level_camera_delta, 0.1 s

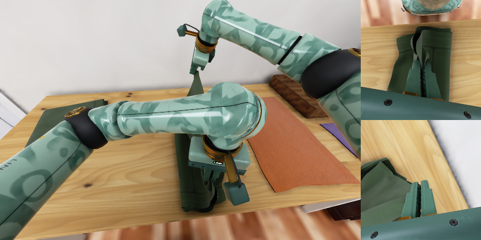R 52 242 526, -21 88 43, 18 -40 90, 4. L 76 338 128, 1 100 -7, -98 2 19, 4. Base. Head -6 46. Camera 1235, 0 72 70, 100 0 0

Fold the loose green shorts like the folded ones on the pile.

R513511503499500498496 L506507501501517498496 B500500500
